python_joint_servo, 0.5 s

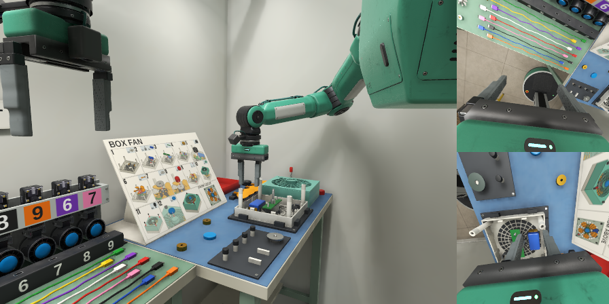R joints 26 66 -51 119 60 -81 -35, 423 -355 122, 0 1 -100, 99 -14 0, 42. L joints 67 48 -64 113 79 -103 61, 530 228 322, 0 0 -100, 0 -100 0, 110. Torso joints 792. Base. Camera 228 511 336, 29 -95 -13, -96 -30 1
right.servo_j([0.445, 1.150, -0.894, 2.073, 1.043, -1.417, -0.617])
right.gripper.move(0.042)
left.servo_j([1.172, 0.835, -1.125, 1.979, 1.379, -1.802, 1.061])
left.gripper.move(0.110)
torso.move(0.792)
base.move(0.000, 0.000, 0.000)

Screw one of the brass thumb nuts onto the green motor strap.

right.servo_j([0.612, 0.813, -0.996, 1.770, 0.934, -1.493, -0.728])
left.servo_j([1.172, 0.837, -1.124, 1.983, 1.380, -1.803, 1.064])
